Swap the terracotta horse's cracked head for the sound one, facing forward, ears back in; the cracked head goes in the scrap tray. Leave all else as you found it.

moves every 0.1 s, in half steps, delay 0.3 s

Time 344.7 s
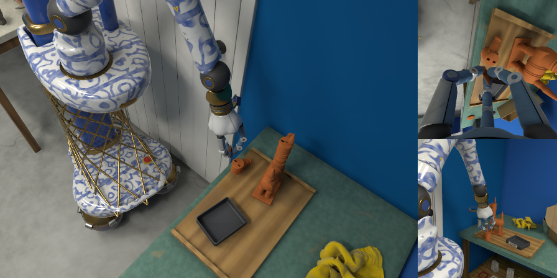C553 R524699387522595477551468420008t500483646i508504646m491505646e472573429

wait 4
R503500499
R507500497502500501500
R509500496503500502500
R511498498503502502500
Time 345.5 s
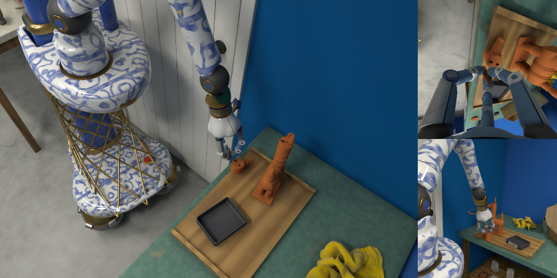C553 R524700387522594476550468419008t500483646i508504646m491505646e473574430

R511498498503502502500
R511498498503500502500i494499498m505498498
R512498496503500502500
R511500498503502502500
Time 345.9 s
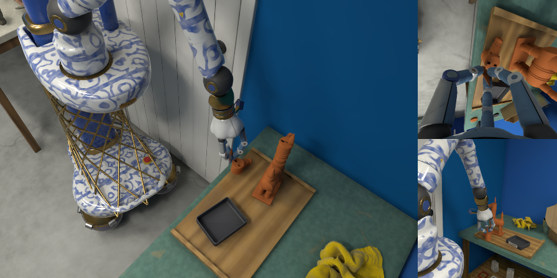C553 R526700387521595478549470418008t500483646i508504646m491505646e473575429

R509500496505502503500i495498497
R509498496505502503500
R507498497505502503500
R504500500
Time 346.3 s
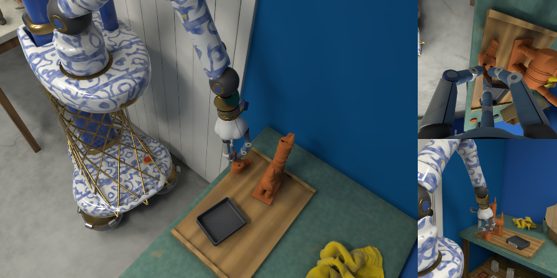C553 R528700386519596480549473417008t500483646i507505647m491506646e474577427

R501504498
R500504500
R500504500
hold
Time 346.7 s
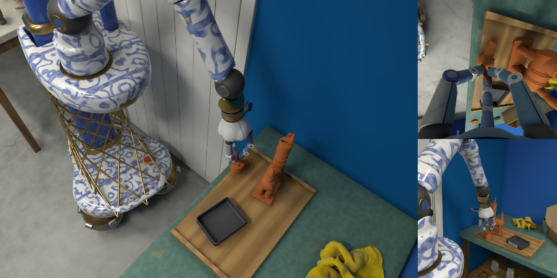C553 R529700386517597483549477416008t500483646i507505646m491506646e474578426

R500504500
R500506500
R500508500
R500506500
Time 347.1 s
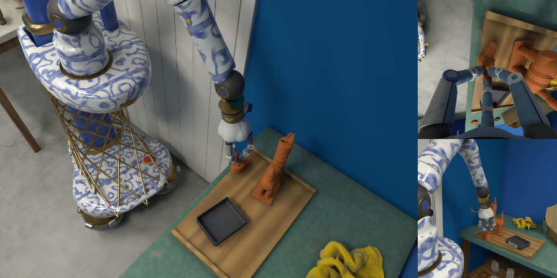C553 R529701386517597483549476416008t500483646i507505646m491506646e475578426

R500506500
R500506500
R500506500
R500504500
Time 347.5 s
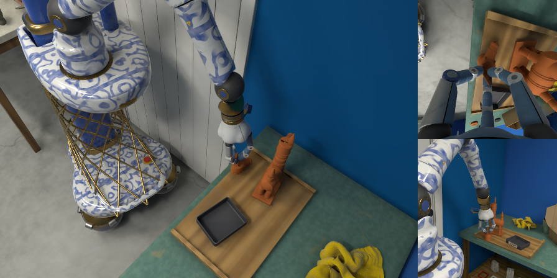C553 R529703386517597483549476416008t500483646i507505646m491506646e475579425

R500504500
hold
hold
R500500500
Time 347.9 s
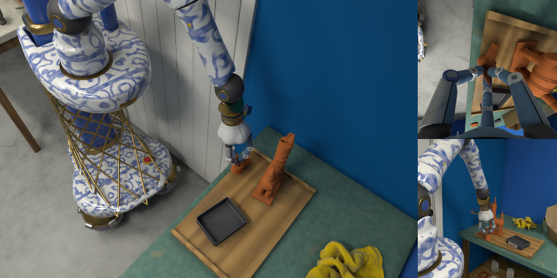C553 R530704386517597483549476416008t500483646i507505646m491506646e476580425

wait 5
R498500499t500502500i498499499m503499499
Rt500499500i499500500m501500500
Ri501500500m499500500
Rt500498500i501501500m498501500
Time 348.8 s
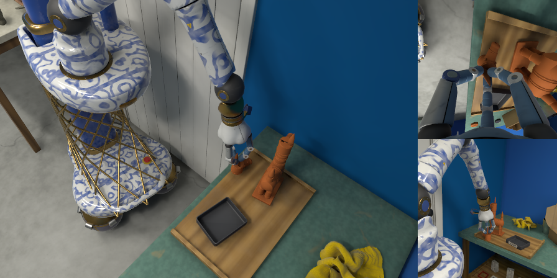C553 R529704386517597483549476416008t500483646i507505646m491506646e476580425

Rt500498500i502501500m498501500
Rt500497500i502502500m497502500
Ri504503500m496502500
Rt500499500i507504500m495503500
Rt500501500m496502500
hold
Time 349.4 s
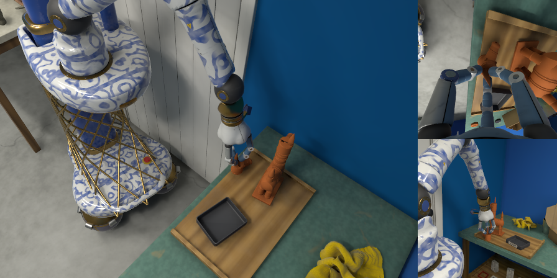C553 R529704386517597483549476416015t500480646i510506647m488507647e476580425

Rt500501501
hold
hold
hold
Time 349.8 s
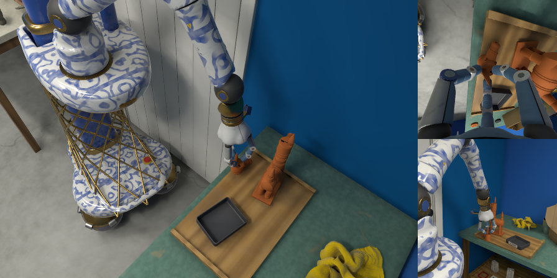C553 R529704386517597483549476416022t500480647i516510647m483510647e476580425

R500486500t500499500i501500500m499500500
R500470500500498500500
R500458500500494500500i501500500
R500454500498488499500
R501446498497478498500
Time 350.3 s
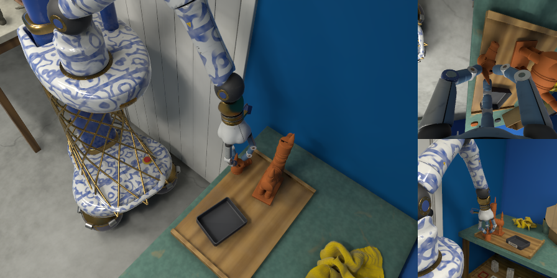C553 R529701386517597483549476416024t500480647i517510647m483510647e475578425

R504442498494468498500
R508440495494464498500
R509442494494464498500
R511444493494464498500
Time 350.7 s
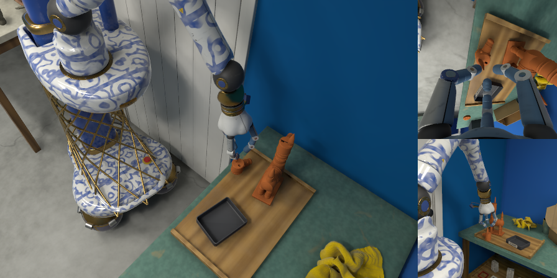C553 R530690386521596483561474426024t500479647i517510647m483510647e468571425

R514446492491464499500
R519446493491464499500
R520448491493464500500
R522450488493464500500
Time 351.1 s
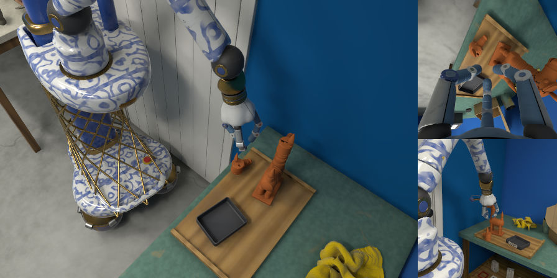C553 R533678384526595484578469446024t500479647i517510647m483510647e461566423

R525454487493464500500
R529454488492464502500
R529456488492464502500
R530460486492466502500
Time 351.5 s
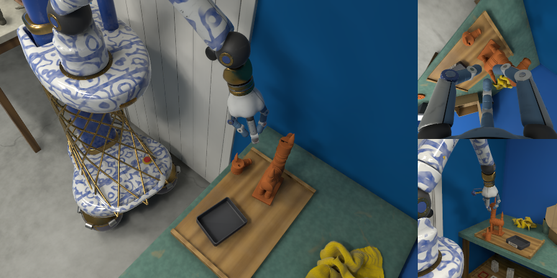C553 R538667382530594486590467471024t500479647i517510647m483510647e457564420

R531464484492466502500
R535466486492464502500
R533468485491464504500
R534472484491466504500
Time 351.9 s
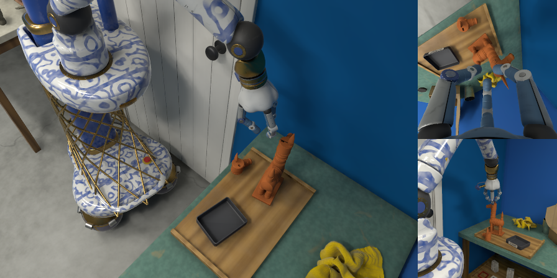C553 R544659380532594489595468497024t500479647i517510647m483510647e457566417

R536476485491466504500
R535480486489466502500
R532486487489466502500
R525496490490466505500
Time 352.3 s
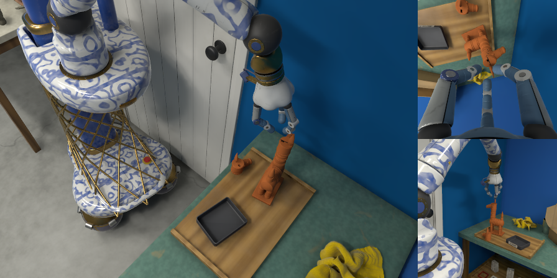C553 R552653376532594491593471524024t500479647i517510647m482510647e460571413

R517504492491468504500
R509504496494480501500
R504502498497494501500
hold
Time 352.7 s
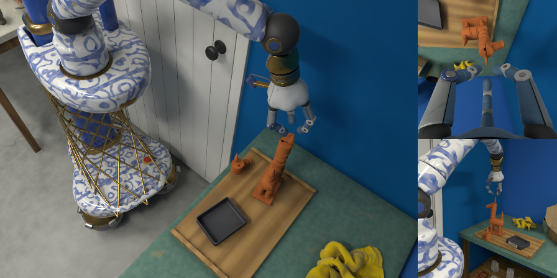C553 R557651374531595492584476548024t500479647i517510647m482510647e464576410

R500500500
hold
hold
hold
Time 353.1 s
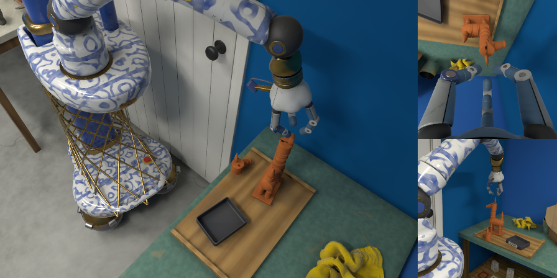C553 R558652374531595492583477551024t500479647i517510647m482510647e464577410

R499512502
R501528503
R501538503
R500540500
R500536500
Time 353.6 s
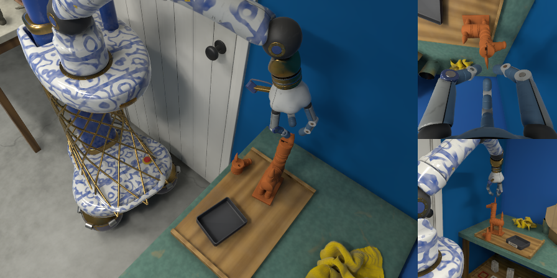C553 R558654374531595492583477551024t500479647i517510647m482510647e465577409

R500530500t500503500i497498500m503499500
R499518502t500506500i495497500m504498500
R498508499m504498500
Rt500506500i495497500m505497500
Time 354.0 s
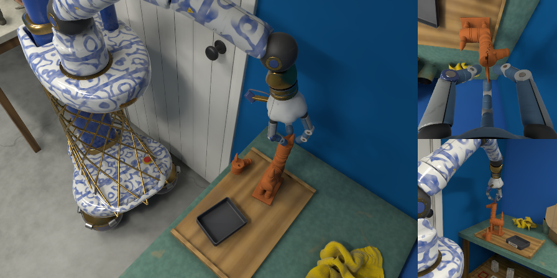C553 R558662374531595492583477550023t500480647i517510647m483510647e466580408

R500502500t500506500i495497500m505497500
Rt500506500i495497500m500500499
Rt500506500i495497500
Rt500502499i497498498m505497498
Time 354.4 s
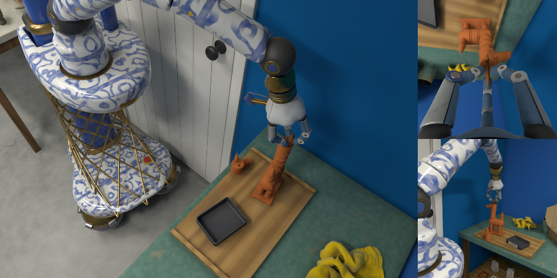C553 R558663374531595492583477550010t500488647i511506647m487507647e466580408

Rt500503497i495497496m508495497
hold
hold
Rm506497498
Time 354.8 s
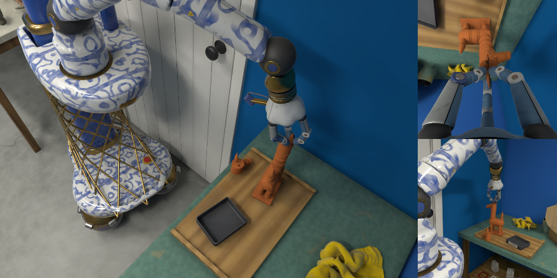C553 R558663374531595492583477551008t500490647i509506647m487507647e466580408

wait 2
R498488499
R497476498
R485476490
R470490481500502500500
R448518474502504501500
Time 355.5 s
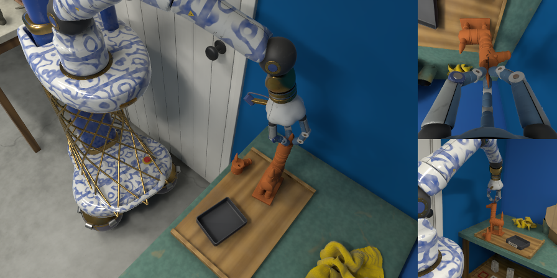C553 R558662374531595492583477551007t500490646i510505647m488507647e465579409

R433548479502508501500
R427568492502520501500
R429580507501530503500
R438586520501534503500
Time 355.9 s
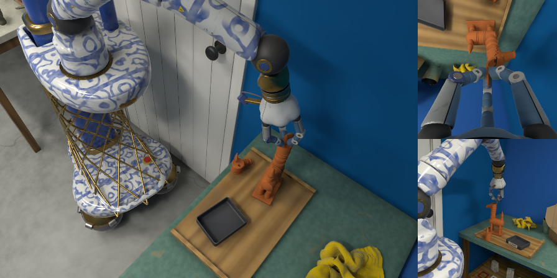C553 R550663370531595491584477549007t500490646i510505647m488507647e460575407

R449590529501536503500t500504498i494498497m506496497
R459592531501534503500t500505498m507496497
R471588531501532503500
R483572520501526503500
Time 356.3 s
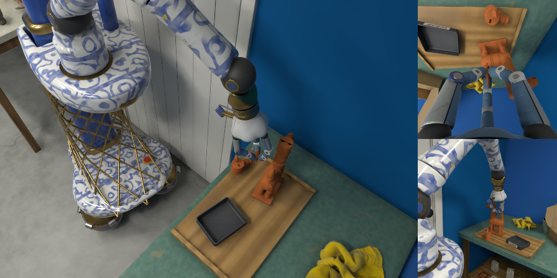C553 R535680372527595486593478529007t500489646i510505647m488507647e460573410

R493554512501518503500
R497530505t500504498m506497497
R499508502499502502500t500503499i495498498
hold
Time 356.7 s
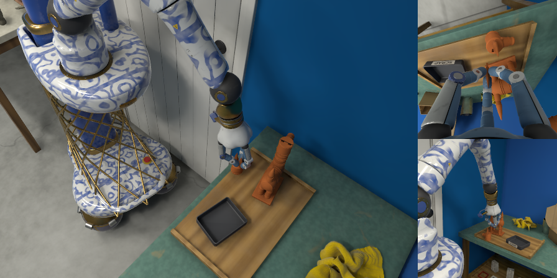C553 R530697377522596481597479509007t500490647i510505647m488507647e469577415

Rm505497498
R500500500500500500500
hold
hold
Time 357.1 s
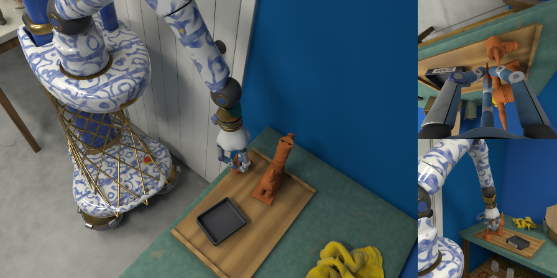C553 R530700377521596480598480506007t500489647i510505647m489507647e470578416

R501500503
R501500506500502500500
R502500508
R504498509499502502500
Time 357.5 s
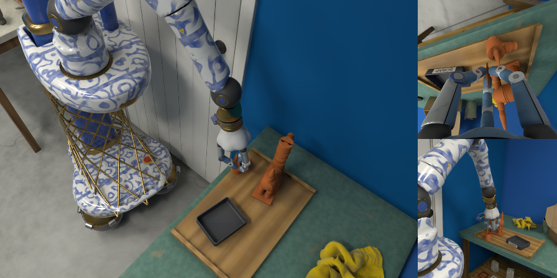C553 R530700378521596480598480506007t500489647i510505647m488507647e470578416

R504498509499504502500
R504500512
R502500511500502500500
R501500510499502502500
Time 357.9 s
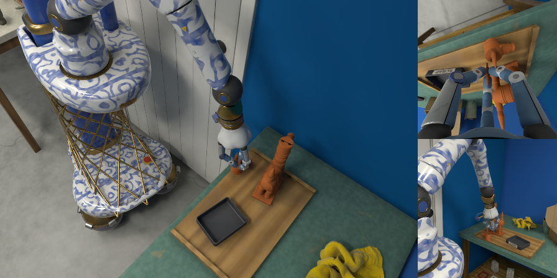C553 R530700379520596479598481505007t500489647i510505647m488507647e471578418

R504498509499504502500
R504498509499506502500
R502500508
R501502506499502502500
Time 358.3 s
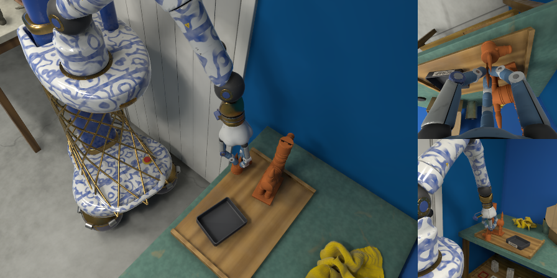C553 R531700382519596478598482503007t500489647i510505647m488507647e472578421

R500504500t500504498i494499498m505496497
R500504500
R500504500
hold
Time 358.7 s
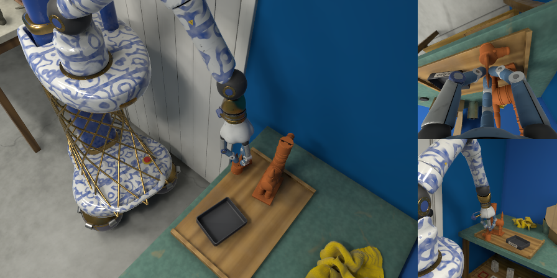C553 R531700383517596478598483501007t500489647i510506647m488507647e474578422

R500504500
R500506500
R500508500
R500506500
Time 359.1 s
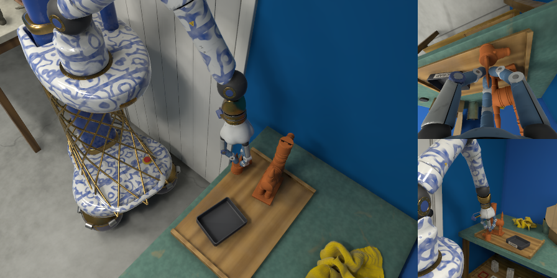C553 R531701383517596478598483501007t500490647i510506647m488506647e474579422

R500506500
R500506500
R500506500
R500506500
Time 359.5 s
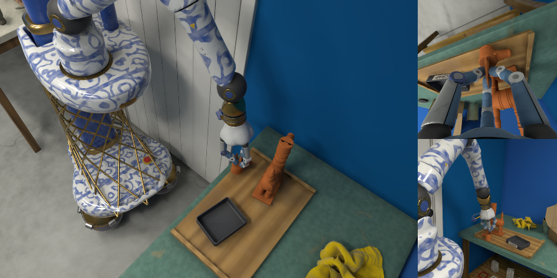C553 R531702383517596478598483501007t500490647i510506647m488506647e475580422

hold
hold
R500500500i495497497m506497497
hold
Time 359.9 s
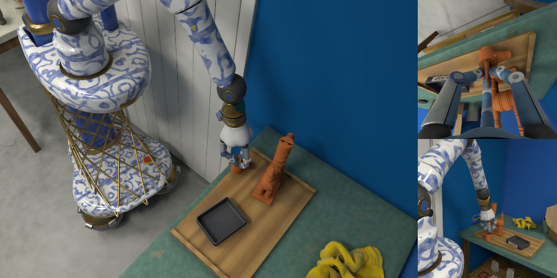C553 R531704383517596478598483501007t500490647i509506647m488507647e475580422

hold
hold
hold
hold
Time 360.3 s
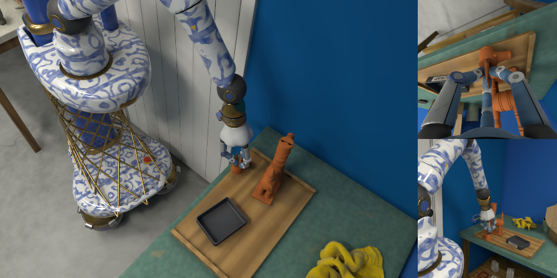C553 R531703383517596478598483501007t500490647i510506647m488507647e475580422

Rt500502499i497499498m504498498
Rt500501500i499500500m501500500
Rt500499500i501500500m499500500
Rt500498500i501501500m499501500
Rt500498500i502501500m498501500
Rt500497500i502501500m498501500
Rt500493500i506503500m495503500
Rm497502500
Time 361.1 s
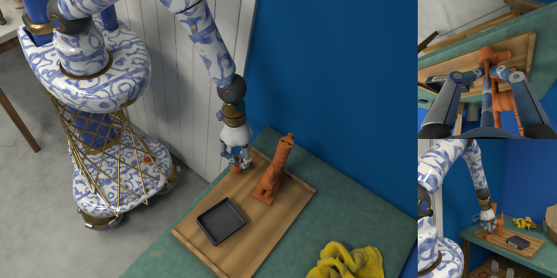C553 R531703383517596478598483501010t500488647i511506647m486507647e475580422

hold
hold
hold
hold
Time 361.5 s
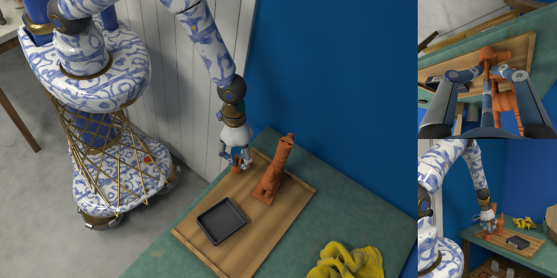C553 R531704383517596478598483501021t500481647i516509647m483510647e475581422

R498484499t500496500i503502500m498502500
R498468499t500491500i508505500m493504500
R498454499500494500500t500486500i512507500m488507500
R500444500498486499500
R503430499497476498500
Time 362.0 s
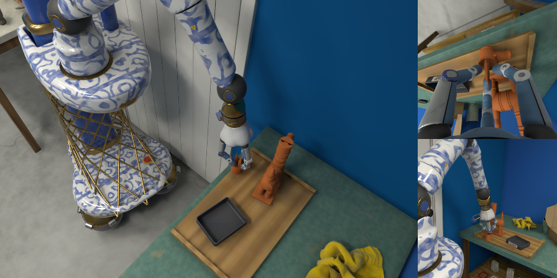C553 R531701383517596477598483501026t500479647i518510647m482511647e474578422

R507418497497466498500m497502499
R510414495497462498500
R516418494497462498500
R524424492496462500500
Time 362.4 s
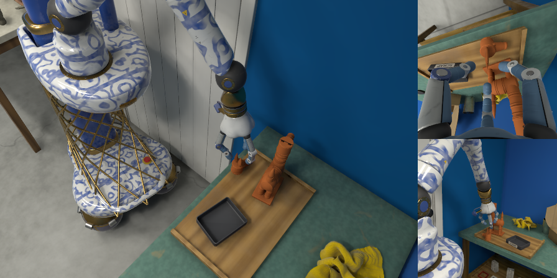C553 R532688383521595478597481514051t500466647i529517647m471517647e465570421

R530428490496462500500
R536436487496460500500
R542442486496460500500
R547454485496462500500
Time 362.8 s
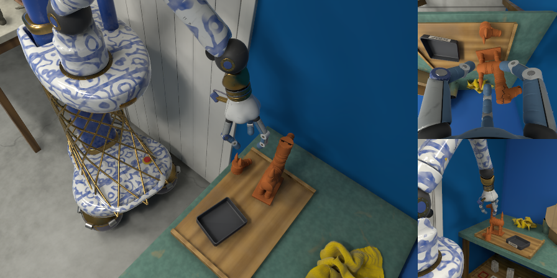C553 R536671381528594482589482541052t500466647i529517647m470517646e456565418

R552466485496462500500
R553478484494462498500
R550490484494462498500
R541504488496464500500
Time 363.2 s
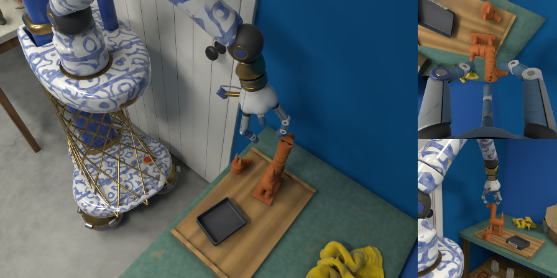C553 R545660379532594488574483566052t500466647i529517647m470517646e456569412

R529512492496468500500
R515510495496482500500
R504502498498494499500
hold
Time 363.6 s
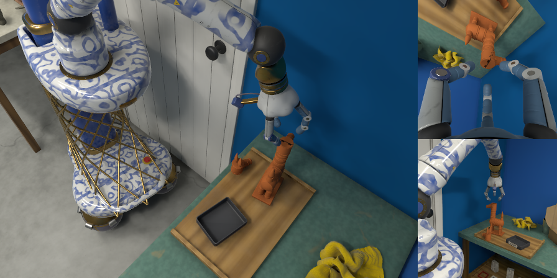C553 R555659376534594494553486584052t500466647i529517647m470517646e461577406

hold
hold
hold
hold
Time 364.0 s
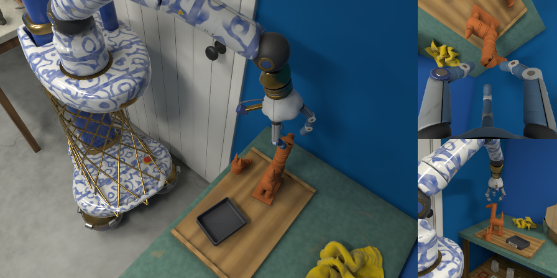C553 R556660376535594495548487587052t500466647i529517647m470517646e461578405

R502514501t500502499i498499499m501499500
R502530501t500506499i493496498m505497499
R502540501t500502500i498499500m501499500
R500540500t500502499i497498499m503498499
R499536502t500499501i502501501m500500501
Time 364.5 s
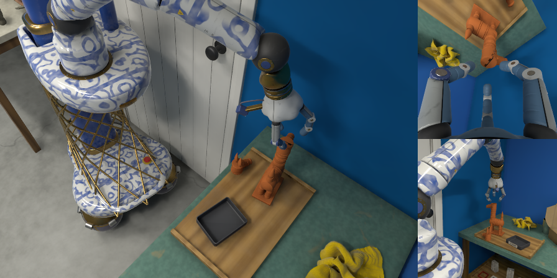C553 R557662376535594495548487587050t500467646i528516647m471517646e462579405

R500530500t500502501i499499501m501499501
R500518500t500504501i497498501m503498501
R500508500t500506500i496498500m504498500
R499504502t500506500i495497500m505497500
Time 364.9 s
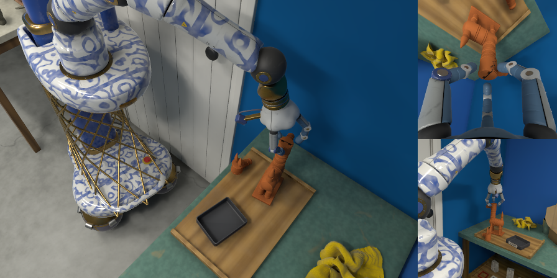C553 R557670376535594495548487587045t500469647i526515646m473516646e463581403

Rt500506500i499500500m501500500
Rt500503498i496498498m505498498
Rt500506497i491494496m511494496
Rt500510495i486491493m516491493
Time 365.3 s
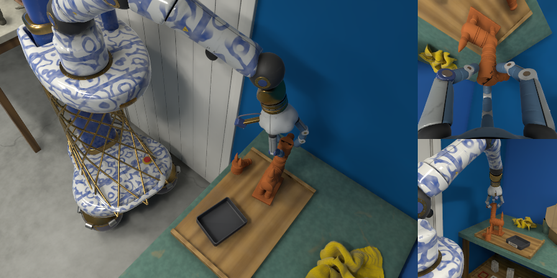C553 R557672376535593495548487587037t500475647i523513647m475514647e463582403

Rt500511496i486492494
hold
Ri486493494
R500498500t500510496
